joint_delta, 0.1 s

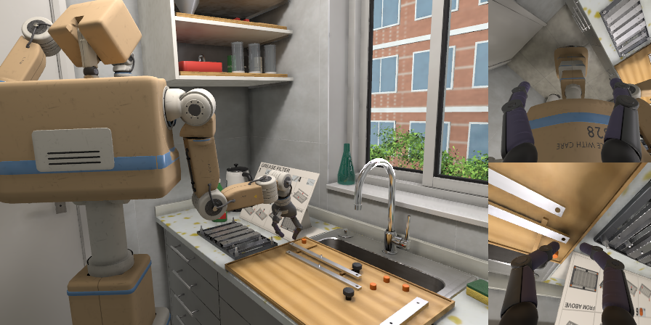R joints 9 -3 65 100 -24 -87 -102, 276 -548 69, 26 -14 -96, 49 87 0, 32, tips 0 -24 146, 0 24 147. L joints 148 -6 -102 89 -70 57 -81, 286 17 503, 0 0 -100, 0 -100 0, 126, tips 0 75 146, 0 -74 147. Torso joints 660. Base. Camera -884 -424 552, 98 2 -17, 2 -100 -4

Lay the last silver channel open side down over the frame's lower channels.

R502498506502498499496500t500500500i500500500 L502500504503499499504500 B486481478
